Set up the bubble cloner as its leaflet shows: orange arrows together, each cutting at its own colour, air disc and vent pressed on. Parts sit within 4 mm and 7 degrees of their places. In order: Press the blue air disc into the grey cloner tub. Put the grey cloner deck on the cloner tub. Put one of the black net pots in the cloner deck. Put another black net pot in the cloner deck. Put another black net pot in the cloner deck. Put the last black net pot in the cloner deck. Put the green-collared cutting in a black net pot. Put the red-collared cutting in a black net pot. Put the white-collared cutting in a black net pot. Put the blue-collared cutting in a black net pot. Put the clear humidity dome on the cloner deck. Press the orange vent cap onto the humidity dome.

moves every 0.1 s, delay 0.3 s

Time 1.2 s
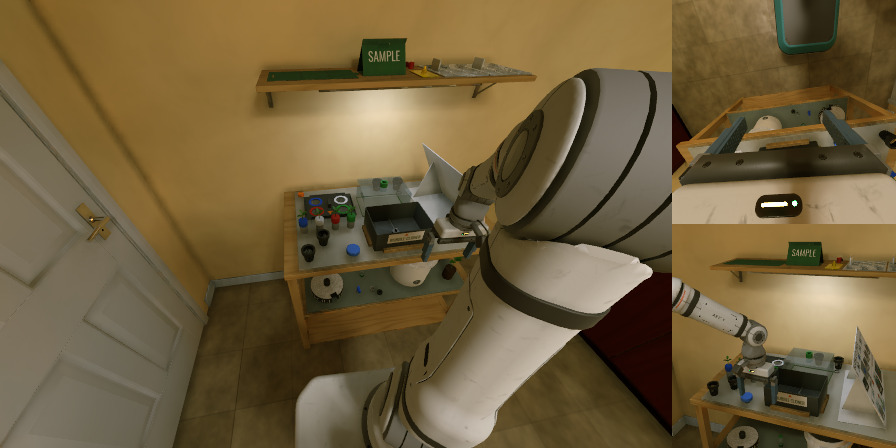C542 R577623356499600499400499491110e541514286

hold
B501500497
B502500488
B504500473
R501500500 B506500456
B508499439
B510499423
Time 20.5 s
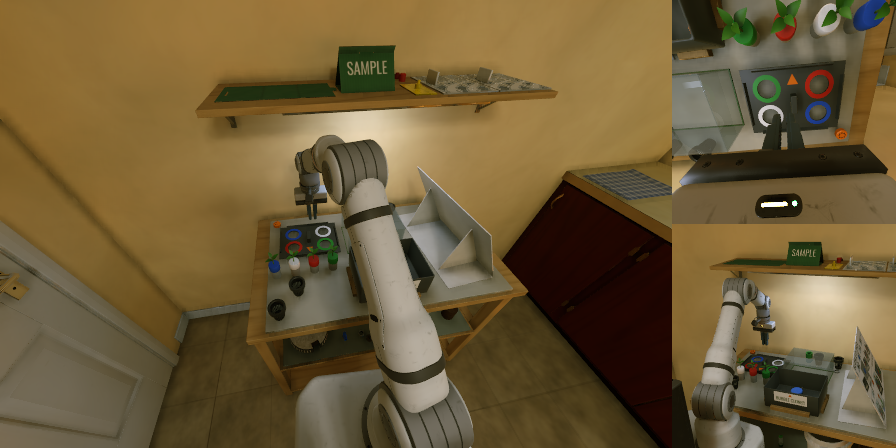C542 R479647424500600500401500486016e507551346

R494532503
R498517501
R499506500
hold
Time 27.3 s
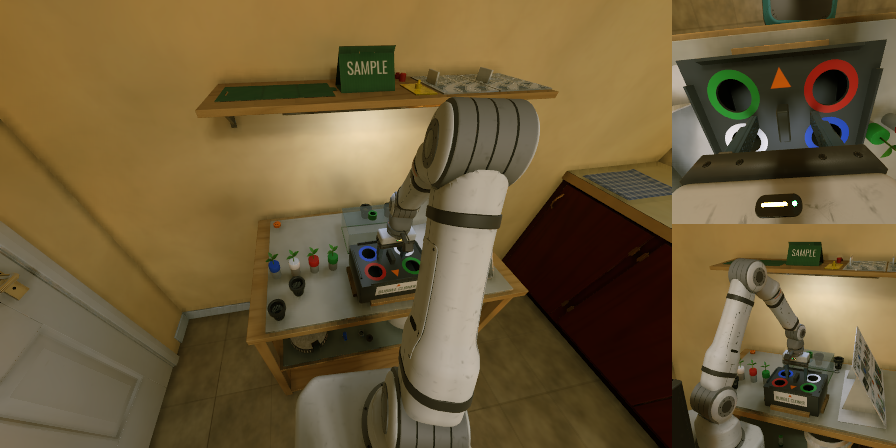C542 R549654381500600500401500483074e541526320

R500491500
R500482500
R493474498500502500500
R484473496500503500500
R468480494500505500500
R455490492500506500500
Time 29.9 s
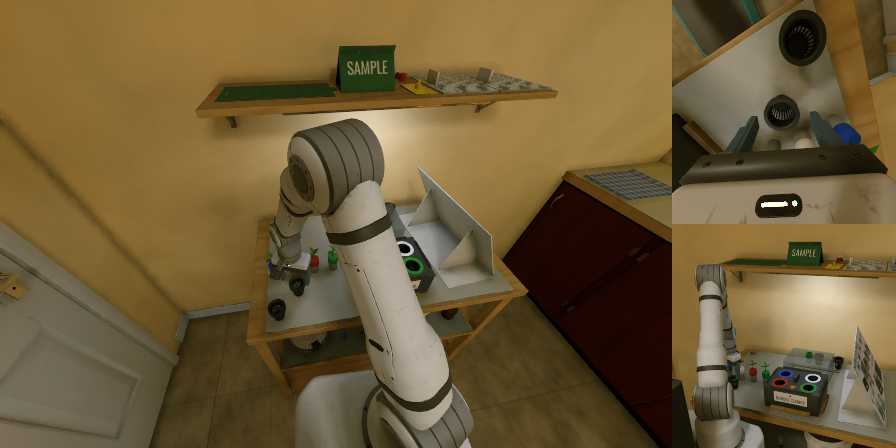C542 R468665367500600500403500522074e501532320

R501502499500500500492
R503507498
R503511498500500500492
R502512499500500500492
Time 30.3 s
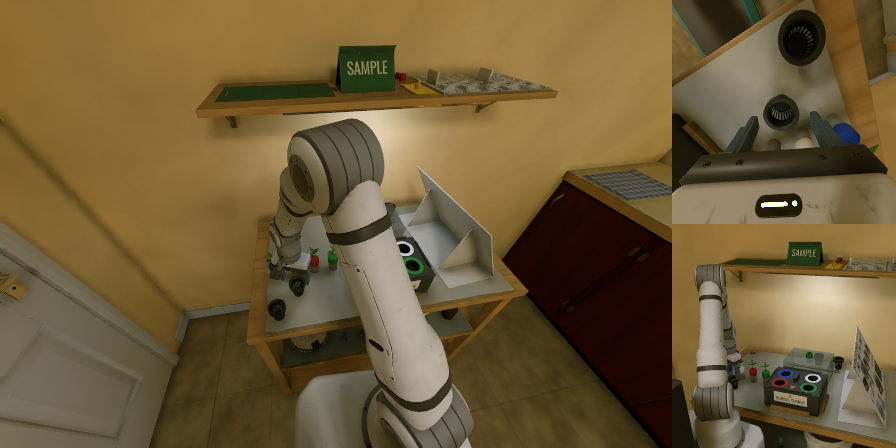C542 R468665367500600500403500522074e501532320

R500510500
R500506500500500500494
hold
hold
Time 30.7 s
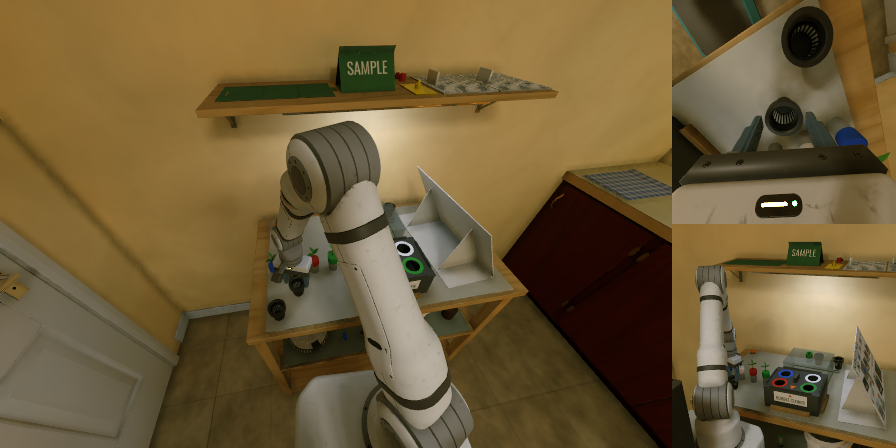C542 R469669366500600500403500523058e500534322

R501487500500501500500
R504474500500502500500
R513460501500503500500
R524455501500504500500
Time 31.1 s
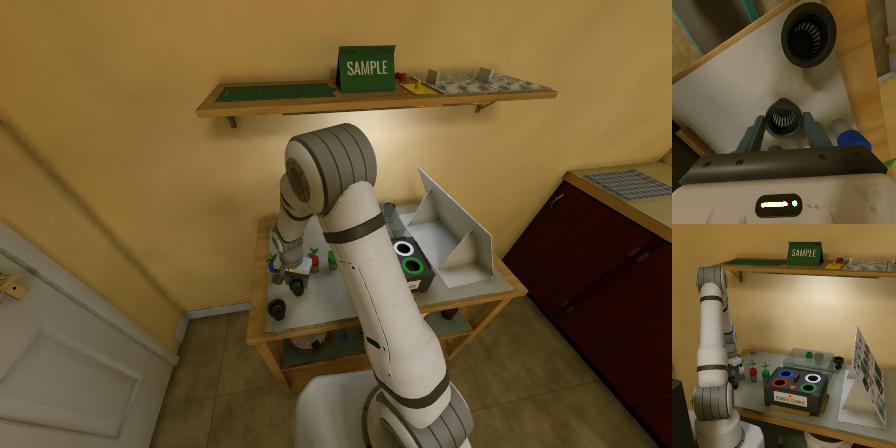C542 R469669366500600500403500523054e500534322

R536457502500505500500
R544463501500506500500
R550470502500506500500
R553475503500506499500
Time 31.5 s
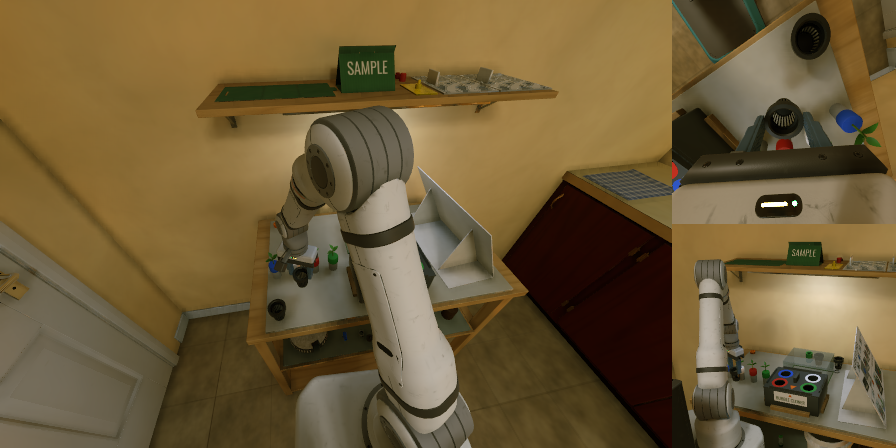C542 R478652367500600500404500528054e510525312

R555479503500505499500
R556483503500505499500
R557487503500506499500
R558490503500506499500
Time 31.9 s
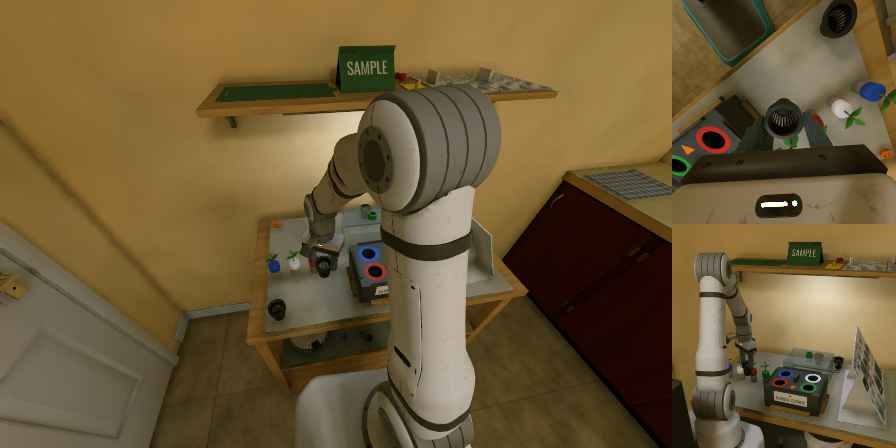C542 R498641367500600500407500535054e523519303

R558495503500505499500
R556500503500505500500
R545507503500505500500
R531511503
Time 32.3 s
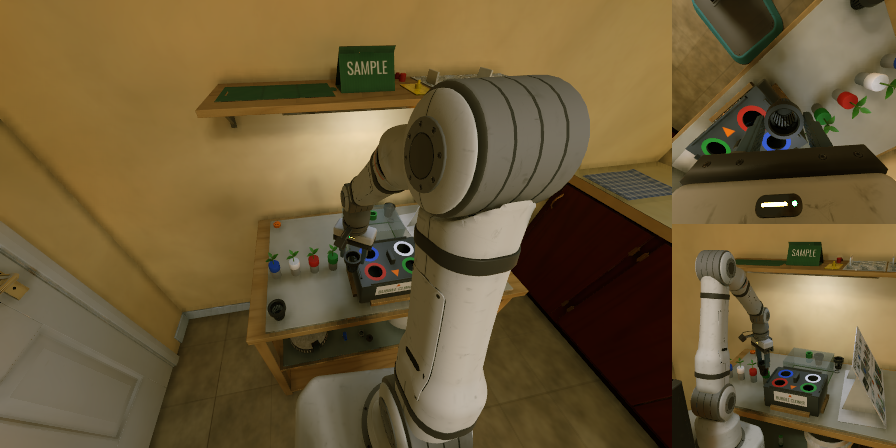C542 R521637368500600501409500543054e531517298

R516509502500501499500
hold
R501500500
R499500500500500499500
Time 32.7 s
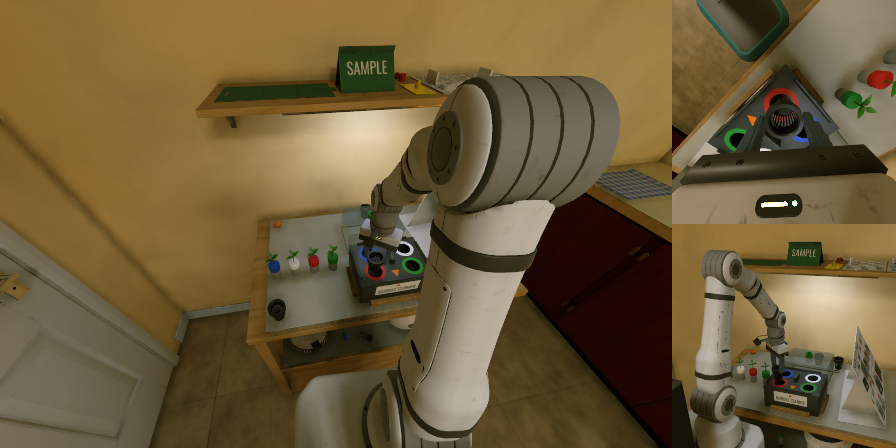C542 R534640369499600500412499547054e535517300

R500500500
R500500500
hold
R500506500
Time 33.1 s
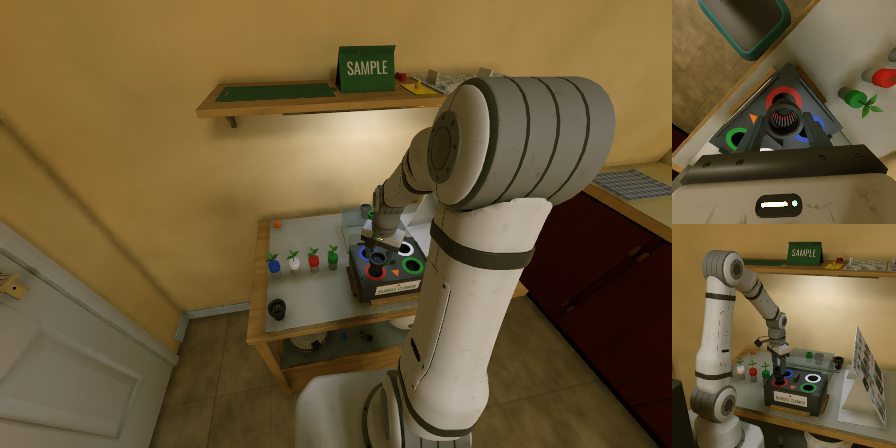C542 R534640369500600500412500547054e534517301

R500516500
R500526500
R500531500
R500528500
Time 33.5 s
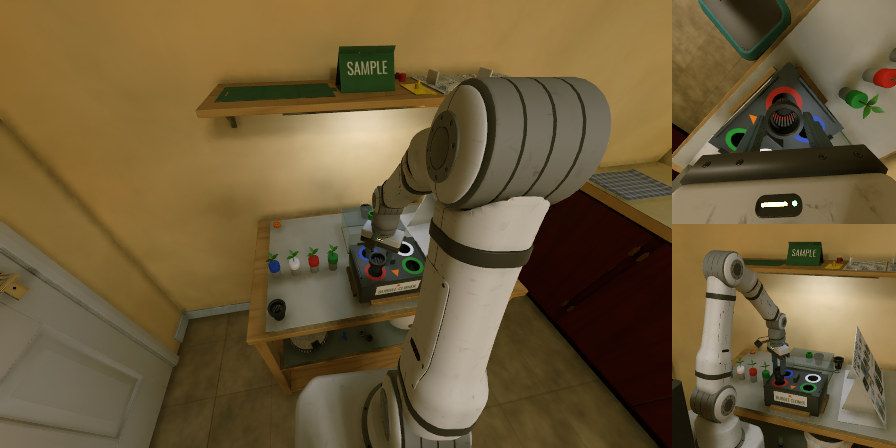C542 R535644369500600500412500547054e534518303

R500521500
R500512500
hold
R500501500
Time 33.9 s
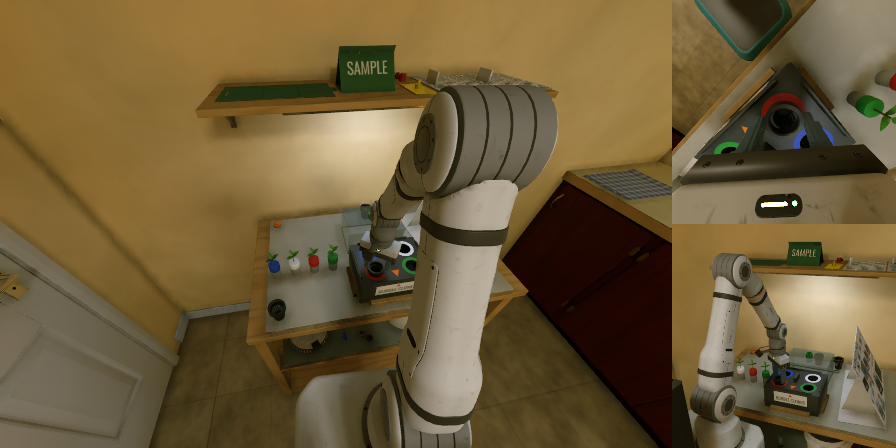C542 R535654369500600500412500547054e534521311

hold
hold
R500501500500500501520
hold
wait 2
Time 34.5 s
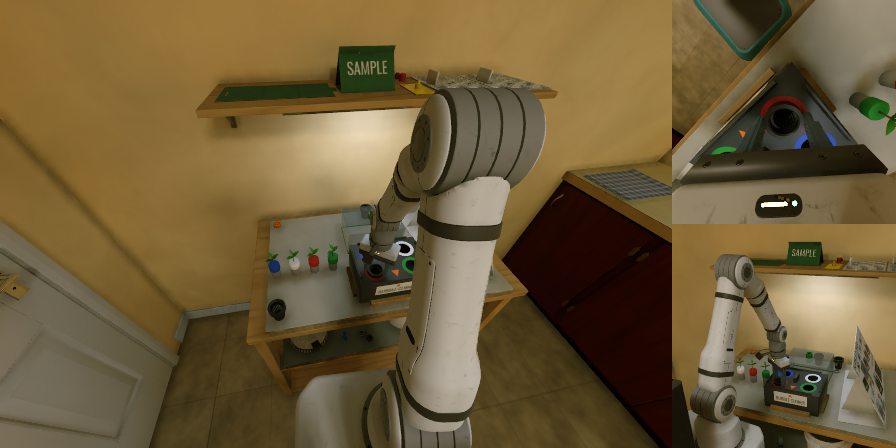C542 R535655369500600500412500547055e535522312

R500499500
hold
hold
hold
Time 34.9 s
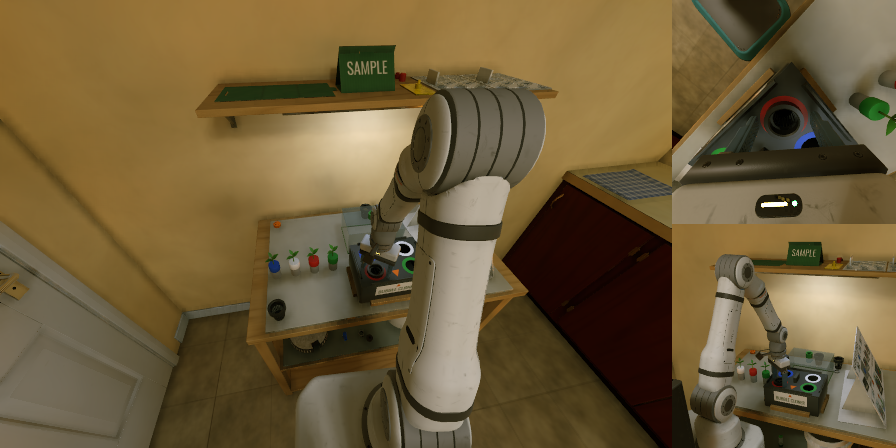C542 R535655369500600500412499547074e535522312

R500494500
R500484500
R500472507500498499500
R501463518501496499500
R501462533501495499500
R502469543502495499500
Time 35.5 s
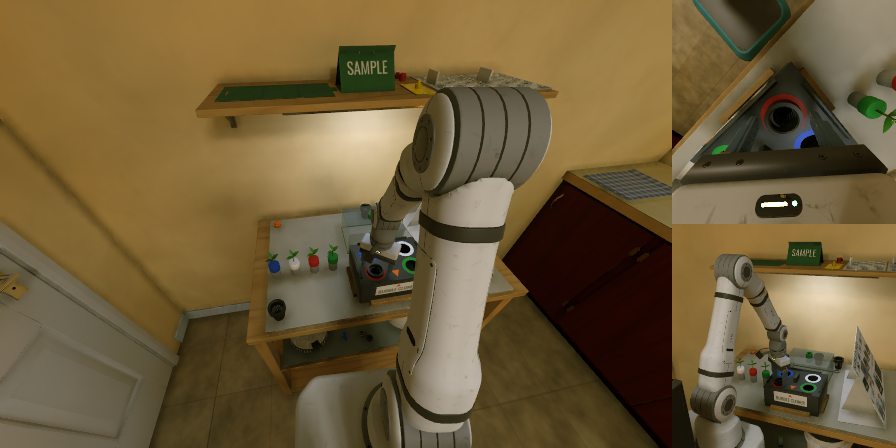C542 R535651369500600500412499547074e535520308

R502478550502495499500
R502486554502495499500
R502490556502495499500
R502494556502495499500
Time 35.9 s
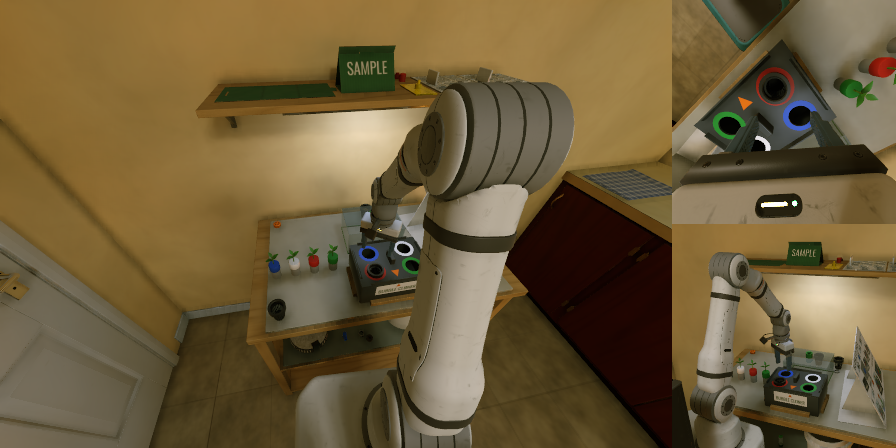C542 R535637383501600503409500540074e535521310

R502497556502495499500
R502501556502495500500
R502504557502494500500
R502506556502494500500
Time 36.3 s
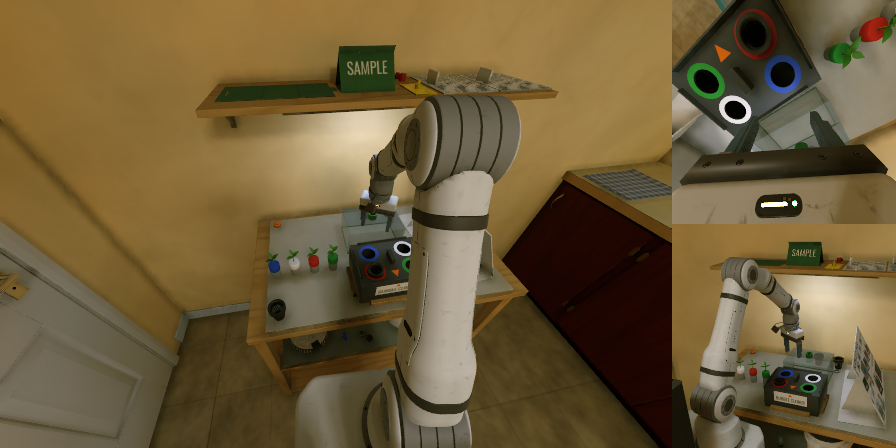C542 R536634405502600505406500534074e535528324

R501508555503495499500
R501511555503495499500
R501515554503495499500
R502518554502495500500
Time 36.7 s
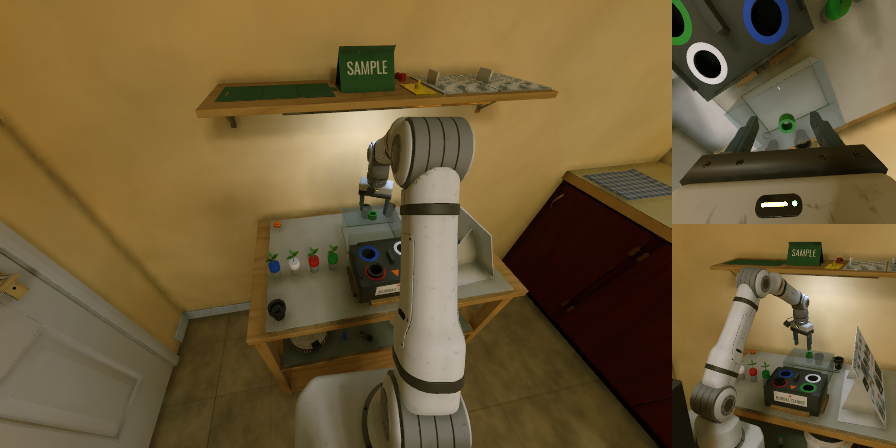C542 R538636430502600507403500526074e535540340

R502522551502495500500
R502527549503495500500
R501533544503495499500
R501539539503494499500
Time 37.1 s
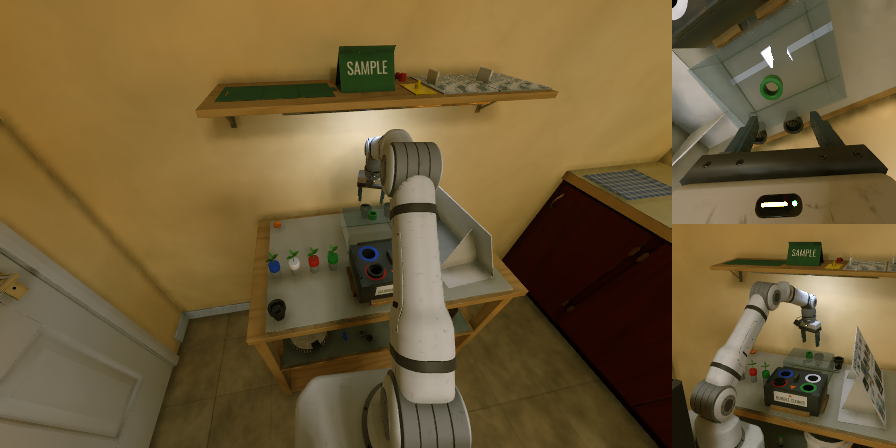C542 R538642449502600509402500520074e536559356

R500540529502495500500
R500537517502496500500
R501525508
R500511502
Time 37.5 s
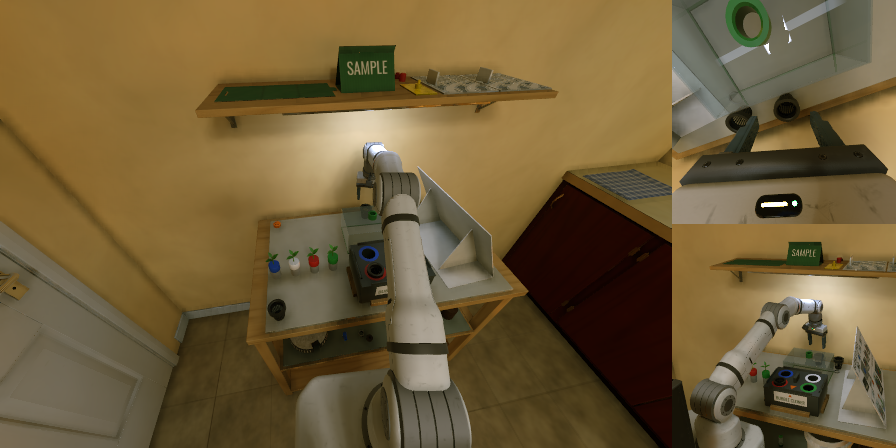C542 R539656466502599512401500512074e536583368

R500502501
R500499500
hold
R500500500500499500492
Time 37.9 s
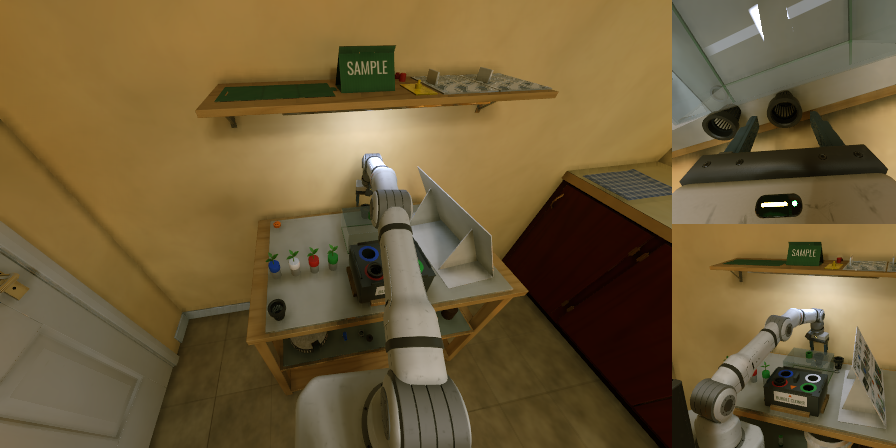C542 R539664469501599513400500510074e536589369

R500505500
R499511501500500500492
R499514500500501500492
R499512500501501500492
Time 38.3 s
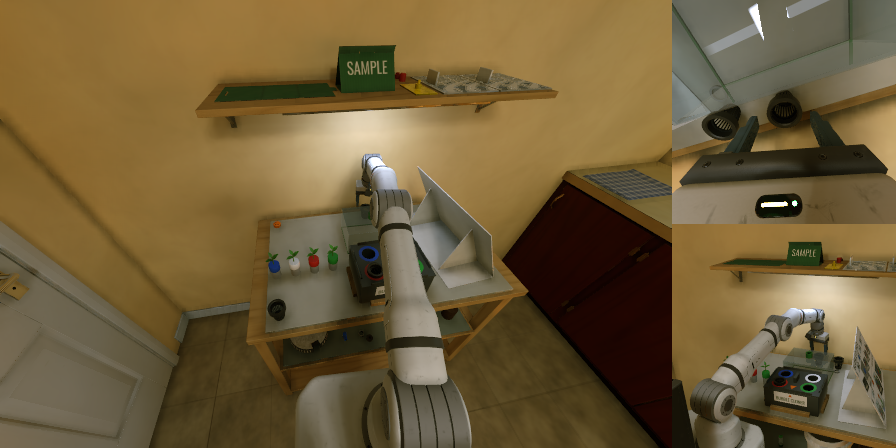C542 R539664469501599514400500509066e536589370

R500506500501500500493
R500503500
hold
hold
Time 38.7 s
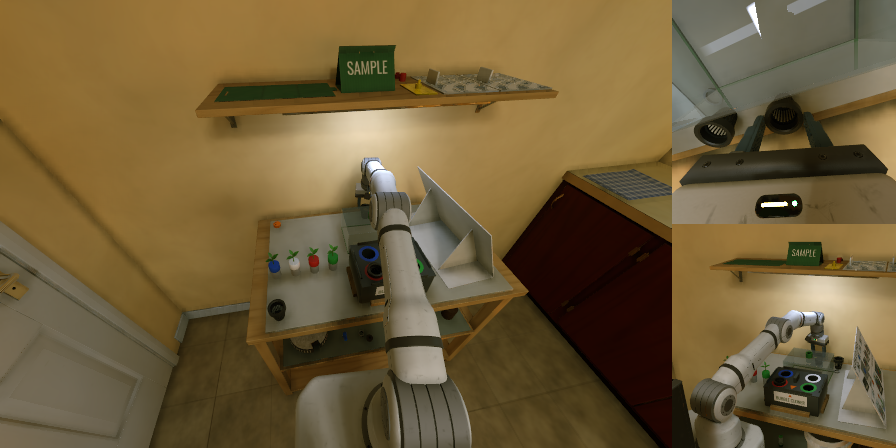C542 R539669469502599514401500510055e536591370

R500491499
R500477499
R500458500
R500448499
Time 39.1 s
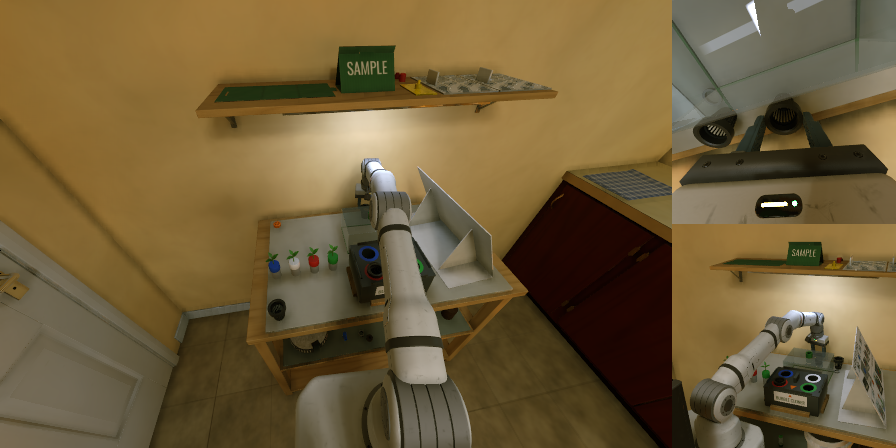C542 R539668469501599514400500510054e536590370

R501446499
R502449497499501500500
R507458485499504500500
R513467471500506500500
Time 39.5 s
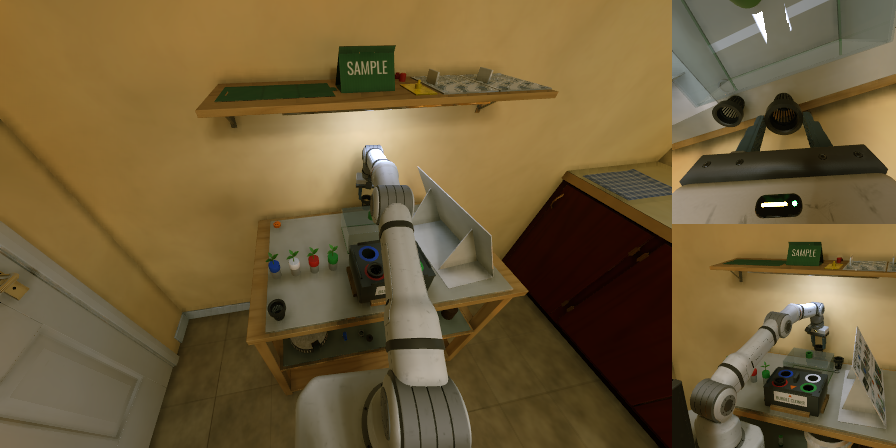C542 R539650469501599515400500510054e536583368

R519476457500507500500
R523483451500507500500
R523490449500507500500
R522492448500508500500
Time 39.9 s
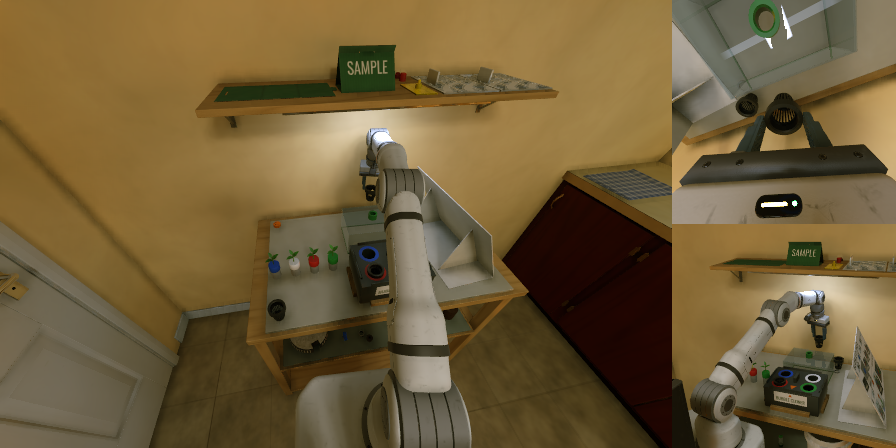C542 R545635457503599514402500518054e538564359

R521494446499508500500
R520497447499508500500
R520500447499507500500
R518500446499507500500
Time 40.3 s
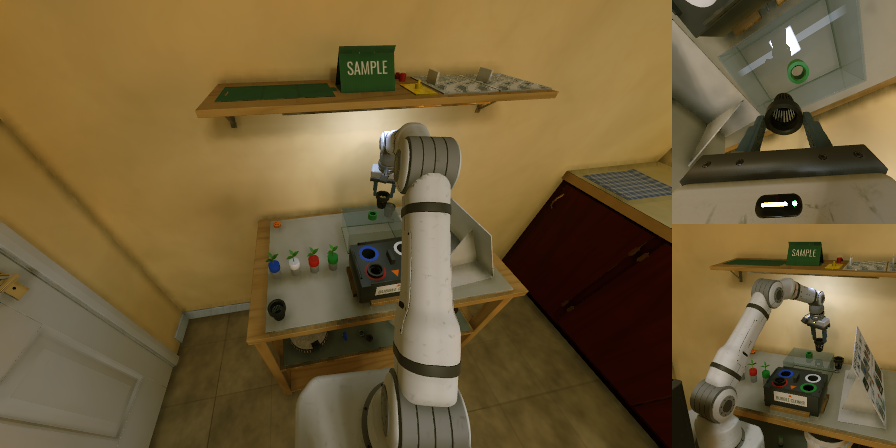C542 R552632439504599514404500527054e541543343

R517502445499508500500
R516504445499508500500
R515509446499508500500
R513512449500507500500
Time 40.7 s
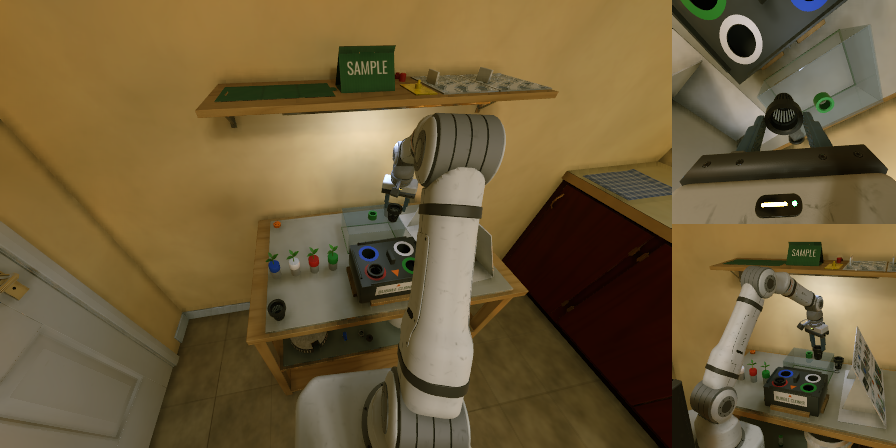C542 R559632417505599514407500537054e543531328

R508515460500505500500
R503515473499503500500
R501511487499502500500
hold
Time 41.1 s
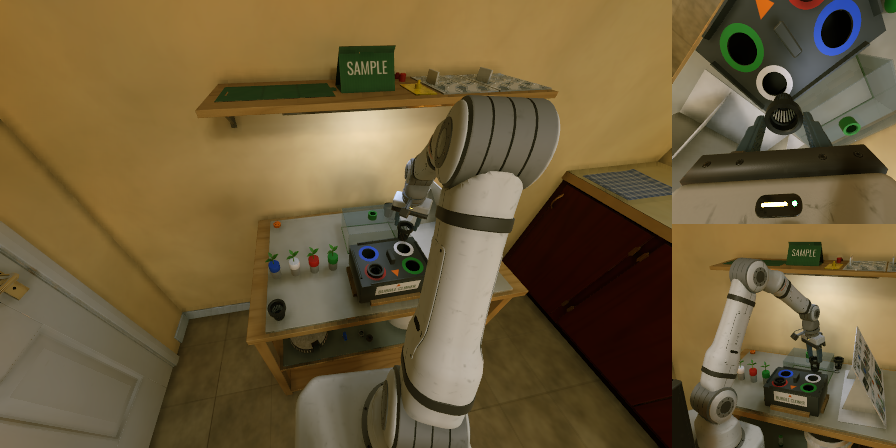C542 R564638396507599513411500546054e544524316

hold
hold
hold
R500511500
